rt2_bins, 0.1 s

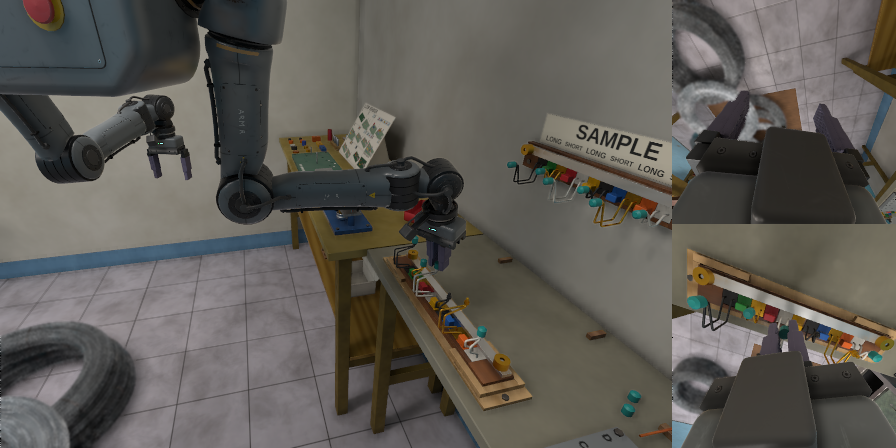R 202 -572 946, 17 -13 -98, -61 -79 0, 15. L 505 238 1002, 0 0 -100, 0 -100 0, 94. Base. Camera -493 -440 1387, 88 13 -46, 15 -99 0

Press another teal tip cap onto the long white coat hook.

0 128 129 126 128 128 128 255 128 128 128 128 128 128 0 128 128 128
